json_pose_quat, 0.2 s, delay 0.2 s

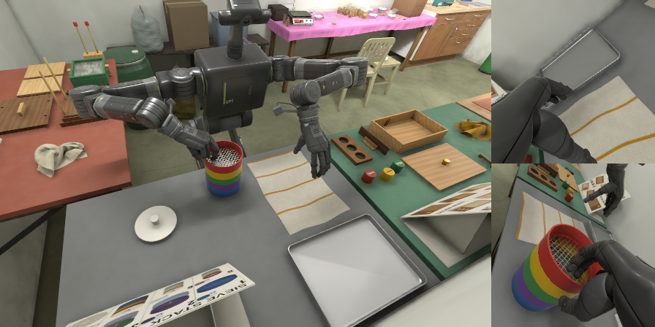R 367 -240 154, 10 16 -98, 44 88 19, 36, tips 15 22 124, 24 74 125, 7 72 125, -10 41 63, -22 40 57. L 540 52 178, 0 0 -100, -100 0 0, 96, tips 15 12 123, 21 -106 124, 4 -106 125, -13 -107 122, -28 -104 102. Base. Camera 952 -387 736, -62 32 -72, 41 91 5
{"right": {"position": [0.367, -0.240, 0.154], "rotation": [0.033, 0.232, 0.968, 0.089], "gripper": 0.036, "thumb": [0.015, 0.022, 0.124], "index": [0.024, 0.074, 0.125], "middle": [0.007, 0.072, 0.125], "ring": [-0.010, 0.041, 0.063], "little": [-0.022, 0.040, 0.057]}, "left": {"position": [0.540, 0.052, 0.178], "rotation": [0.001, 0.707, -0.707, -0.002], "gripper": 0.096, "thumb": [0.015, 0.012, 0.123], "index": [0.021, -0.106, 0.124], "middle": [0.004, -0.106, 0.125], "ring": [-0.013, -0.107, 0.122], "little": [-0.028, -0.104, 0.102]}, "base": [0.000, 0.000, 0.000]}

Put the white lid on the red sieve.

{"right": {"position": [0.380, -0.268, 0.214], "rotation": [0.035, 0.255, 0.962, 0.089], "gripper": 0.046, "thumb": [0.015, 0.016, 0.124], "index": [0.023, 0.077, 0.125], "middle": [0.007, 0.077, 0.125], "ring": [-0.010, 0.041, 0.065], "little": [-0.022, 0.040, 0.059]}, "left": {"rotation": [0.000, 0.707, -0.707, -0.001]}}
